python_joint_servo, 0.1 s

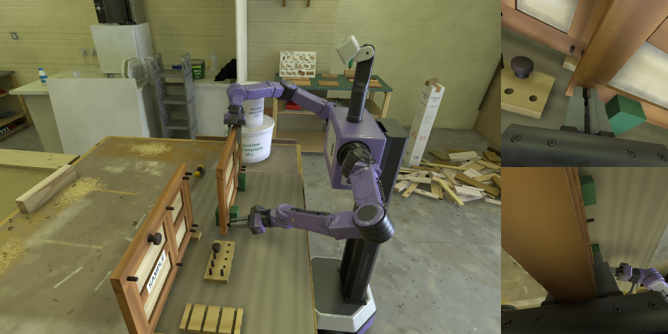R joints 112 19 83 72 95 94 114, 553 13 284, 0 38 -92, -100 0 0, 28. L joints 103 93 43 130 -34 41 110, 510 331 83, 94 -9 -34, 0 -97 26, 9. Torso joints 787. Base. Camera 358 1207 866, 9 -86 -51, -99 -10 0
right.servo_j([1.959, 0.333, 1.443, 1.256, 1.662, 1.646, 1.986])
right.gripper.move(0.028)
left.servo_j([1.806, 1.616, 0.748, 2.278, -0.592, 0.710, 1.915])
left.gripper.move(0.009)
torso.move(0.787)
base.move(0.000, 0.000, 0.000)

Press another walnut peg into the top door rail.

right.servo_j([1.933, 0.332, 1.442, 1.249, 1.665, 1.626, 1.982])
right.gripper.move(0.018)
left.servo_j([1.810, 1.577, 0.750, 2.249, -0.577, 0.713, 1.930])
left.gripper.move(0.000)
torso.move(0.786)
